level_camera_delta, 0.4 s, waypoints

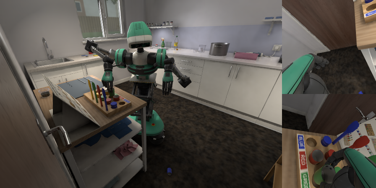R -236 404 862, -1 100 1, 4 1 -100, 38, tips 15 20 124, 24 73 126, 6 73 125, -11 43 56, -22 42 51. L 171 426 879, 0 100 0, 23 0 97, 96, tips 15 12 123, 21 -106 124, 4 -106 125, -13 -107 122, -28 -104 102. Base. Camera 1347, -1 46 89, 100 3 0

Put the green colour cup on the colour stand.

R494509502499500499485t502514497i499493499m500494499r500500500l501499501 L500500500
